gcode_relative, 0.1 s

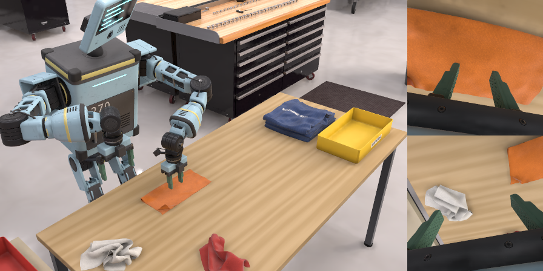R 450 -228 268, -1 0 -100, -1 100 0, 110. L 436 52 45, 0 1 -100, -3 100 1, 50. Base. Camera 1553 -888 1138, -61 61 -51, 72 70 -2

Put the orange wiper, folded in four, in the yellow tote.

T2 G91 G1 X0.1 Y0.1 Z-0.9
